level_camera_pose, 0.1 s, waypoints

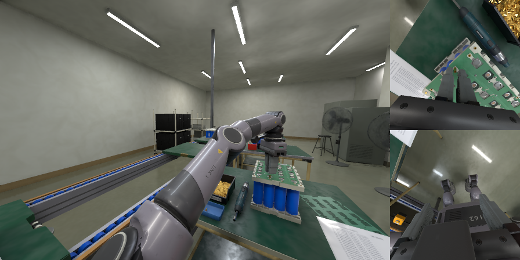R 263 48 11, 0 100 0, 30 0 -95, 94. L 312 220 516, -1 100 -1, -8 1 100, 12. Camera 407, 0 11 99, 100 0 0
R566512253500600500530500405094 L578555379499600499492501600012

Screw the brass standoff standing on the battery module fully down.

L578556379499600499476501597012
